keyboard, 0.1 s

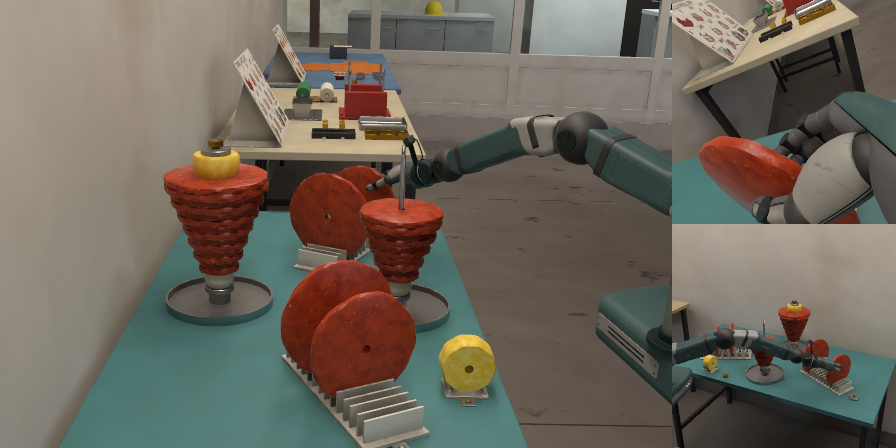R 102 514 1858, -87 45 18, 25 10 96, 34, tips 15 22 124, 21 72 125, 4 72 126. Base. Camera 665, 1 31 95, 100 -2 0

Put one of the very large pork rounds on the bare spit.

> f7 w1 x1 thumb 1 2 -1 index 0 -2 0 middle 0 -1 0
